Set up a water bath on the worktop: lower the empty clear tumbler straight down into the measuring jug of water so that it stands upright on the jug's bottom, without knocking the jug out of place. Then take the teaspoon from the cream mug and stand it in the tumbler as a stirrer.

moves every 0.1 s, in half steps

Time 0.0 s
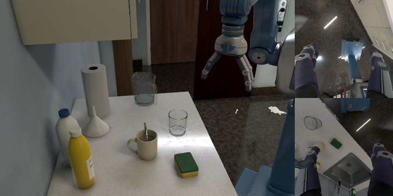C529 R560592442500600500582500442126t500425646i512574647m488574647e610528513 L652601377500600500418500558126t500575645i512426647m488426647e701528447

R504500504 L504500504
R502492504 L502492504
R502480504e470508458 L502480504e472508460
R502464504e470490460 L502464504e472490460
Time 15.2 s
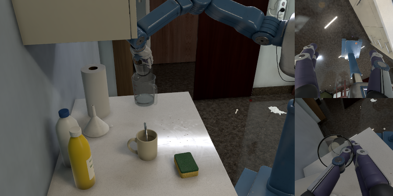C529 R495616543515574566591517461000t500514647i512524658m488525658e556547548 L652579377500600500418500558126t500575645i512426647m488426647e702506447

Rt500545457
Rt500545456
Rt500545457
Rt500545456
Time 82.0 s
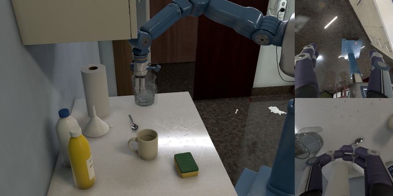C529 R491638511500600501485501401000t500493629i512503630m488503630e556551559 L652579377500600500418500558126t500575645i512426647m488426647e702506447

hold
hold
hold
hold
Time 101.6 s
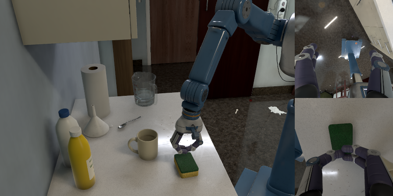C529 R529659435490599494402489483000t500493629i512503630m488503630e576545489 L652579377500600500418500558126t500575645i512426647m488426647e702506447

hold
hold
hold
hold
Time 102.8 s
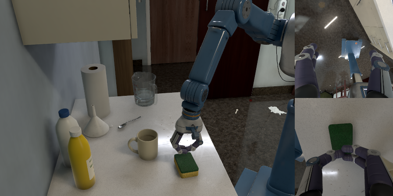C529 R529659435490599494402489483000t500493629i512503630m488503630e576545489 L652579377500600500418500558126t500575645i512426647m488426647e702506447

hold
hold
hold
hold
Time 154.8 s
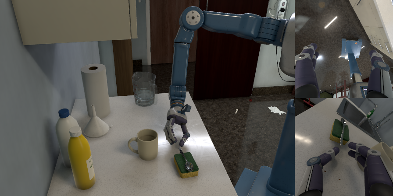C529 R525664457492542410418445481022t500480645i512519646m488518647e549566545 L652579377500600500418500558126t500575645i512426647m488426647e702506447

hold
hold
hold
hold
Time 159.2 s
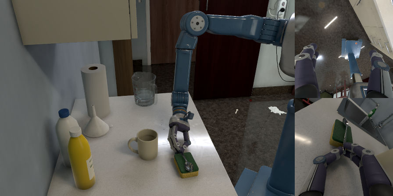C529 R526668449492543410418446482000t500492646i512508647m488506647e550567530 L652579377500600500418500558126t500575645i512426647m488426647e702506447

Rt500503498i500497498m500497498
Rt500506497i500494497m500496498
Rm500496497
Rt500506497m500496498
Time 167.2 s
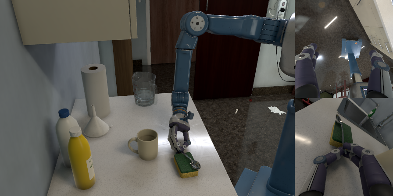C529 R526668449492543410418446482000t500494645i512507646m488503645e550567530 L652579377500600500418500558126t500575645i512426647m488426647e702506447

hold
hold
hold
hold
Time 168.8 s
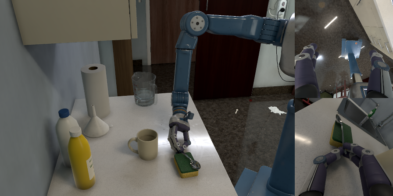C529 R526668449492543410418446482000t500494645i512507646m488503645e550567530 L652579377500600500418500558126t500575645i512426647m488426647e702506447

hold
hold
Ri500494497
hold
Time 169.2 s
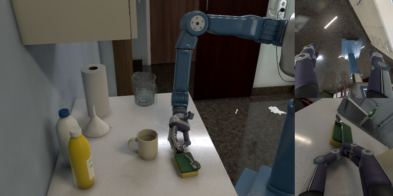C529 R526668449492543410418446482000t500494645i512506646m488503645e550567530 L652579377500600500418500558126t500575645i512426647m488426647e702506447

hold
hold
hold
hold
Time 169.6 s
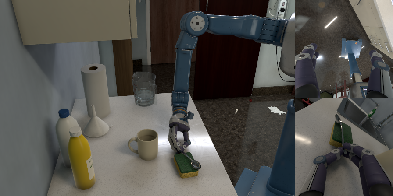C529 R526668449492543410418446482000t500494645i512506646m488503645e550567530 L652579377500600500418500558126t500575645i512426647m488426647e702506447

hold
hold
hold
hold
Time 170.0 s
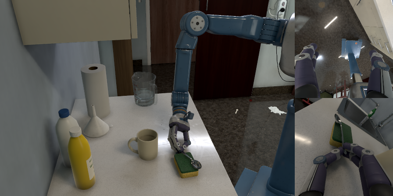C529 R526668449492543410418446482000t500494645i512506646m488503645e550567530 L652579377500600500418500558126t500575645i512426647m488426647e702506447

hold
hold
hold
hold
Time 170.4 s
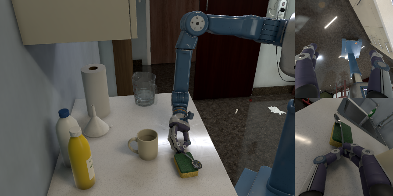C529 R526668449492543410418446482000t500494645i512506646m488503645e550567530 L652579377500600500418500558126t500575645i512426647m488426647e702506447

hold
hold
hold
hold
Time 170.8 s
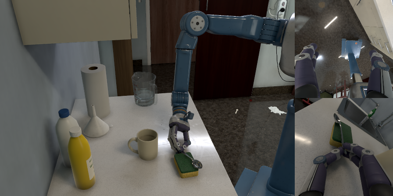C529 R526668449492543410418446482000t500494645i512506646m488503645e550567530 L652579377500600500418500558126t500575645i512426647m488426647e702506447

hold
hold
hold
hold
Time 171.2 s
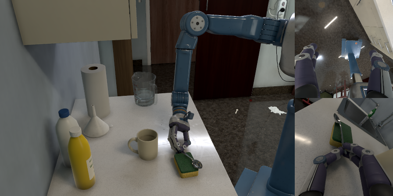C529 R526668449492543410418446482000t500494645i512506646m488503645e550567530 L652579377500600500418500558126t500575645i512426647m488426647e702506447

hold
hold
hold
hold
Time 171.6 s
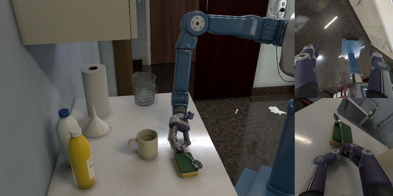C529 R526668449492543410418446482000t500494645i512506646m488503645e550567530 L652579377500600500418500558126t500575645i512426647m488426647e702506447

hold
hold
hold
hold
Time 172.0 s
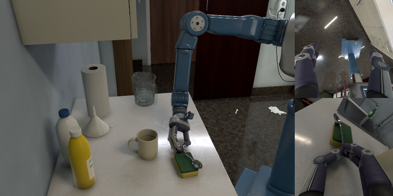C529 R526668449492543410418446482000t500494645i512506646m488503645e550567530 L652579377500600500418500558126t500575645i512426647m488426647e702506447

hold
hold
hold
Ri500496499
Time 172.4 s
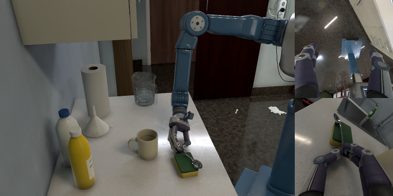C529 R526668449492543410418446482000t500494645i512506646m488503645e550567530 L652579377500600500418500558126t500575645i512426647m488426647e702506447

hold
hold
hold
hold
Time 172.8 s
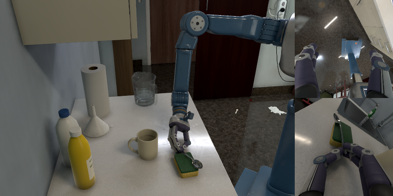C529 R526668449492543410418446482000t500494645i512506646m488503645e550567530 L652579377500600500418500558126t500575645i512426647m488426647e702506447

hold
R500492508t500507497i500494497m500496498
R500484508t500508496i500493497m500494498
R500474508
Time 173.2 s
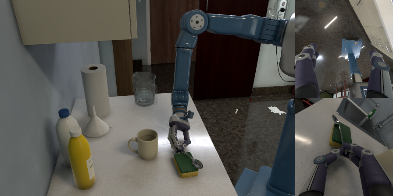C529 R526667449491543410418446482000t500494644i512506646m488502645e549566531 L652579377500600500418500558126t500575645i512426647m488426647e702506447

R500464508502500500500i500493497
R498458508506498502500
R496456508510498502500
R496454508518496504500
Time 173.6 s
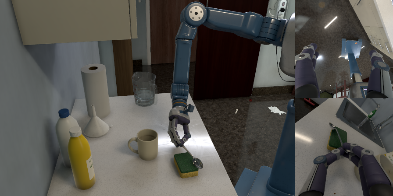C529 R526659449493547412419446478000t500495644i512505646m488502645e550561539 L652579377500600500418500558126t500575645i512426647m488426647e702506447

R496454508524494504500
R496454508526492506500
R498456510524492506500
R500464510520492504500
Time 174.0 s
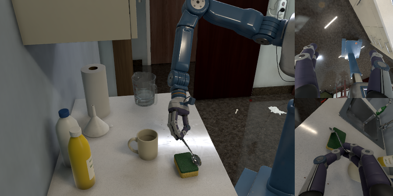C529 R526651449496560420423447464000t500495644i512505646m488502645e553554547 L652579377500600500418500558126t500575645i512426647m488426647e702506447

R502472510516494502500i500493497
R502476510516494502500
R500478512514496502500
R496478514512498502500
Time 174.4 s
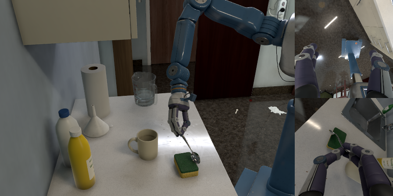C529 R526647448497567426425449457000t500495644i512505646m488502645e554549547 L652579377500600500418500558126t500575645i512426647m488426647e702506447

R492476516512498504500
R492472516512498506500
R494472516514498506500
R496470518514496504500
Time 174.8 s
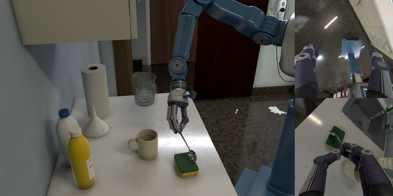C529 R524643448496573432428450451000t500495644i512505646m488502645e556545545 L652579377500600500418500558126t500575645i512426647m488426647e702506447

R496468518516496504500t500507497
R496466518522494506500
R498462516526492508500
R498460514528492508500
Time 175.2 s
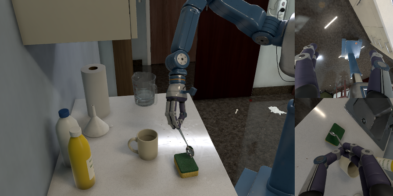C529 R523639448496580441432454443000t500495644i512505646m488502645e559538540 L652579377500600500418500558126t500575645i512426647m488426647e702506447

R498462512528492510500
R496466510528494512500
R494470510526494512500
R494472508526494512500
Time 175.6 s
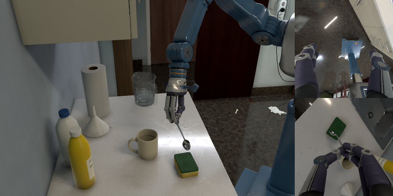C529 R521632448491591458440462429000t500495644i512505646m488502645e565530532 L652579377500600500418500558126t500575645i512426647m488426647e702506447

R494474506526494512500
R494476504526494512500
R494480504526492512500
R494482502526492514500
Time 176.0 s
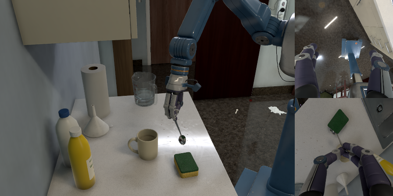C529 R519628447485596475448471420000t500495644i512505646m488502645e571526522 L652579377500600500418500558126t500575645i512426647m488426647e702506447

R494484502524492514500
R494488502524492514500
R494490502522494512500
R494490502520494512500
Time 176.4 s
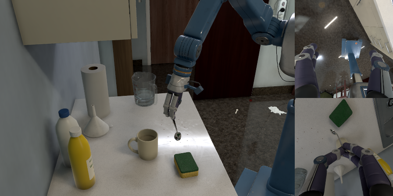C529 R517626446477597490455480413000t500495644i512505646m488502645e576525512 L652579377500600500418500558126t500575645i512426647m488426647e702506447

R496492504516496510500
R498494506510498508500
R498496506506498504500
hold
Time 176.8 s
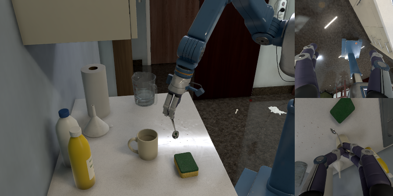C529 R517625446473596495458484411000t500495644i512505646m488502645e578525508 L652579377500600500418500558126t500575645i512426647m488426647e702506447

hold
hold
hold
hold
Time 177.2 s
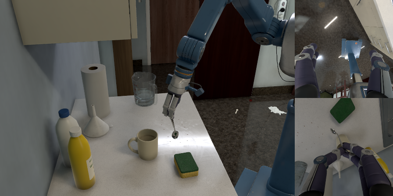C529 R516625446473596495458484411000t500495644i512505646m488502645e578525508 L652579377500600500418500558126t500575645i512426647m488426647e702506447

hold
hold
hold
hold
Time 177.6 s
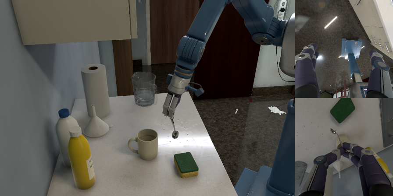C529 R516625446473596495458484411000t500495644i512505646m488502645e578525508 L652579377500600500418500558126t500575645i512426647m488426647e702506447

hold
hold
hold
hold
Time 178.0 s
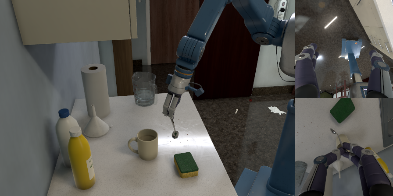C529 R516625446473596495458484411000t500495644i512505646m488502645e578525508 L652579377500600500418500558126t500575645i512426647m488426647e702506447

hold
hold
hold
Ri500492496
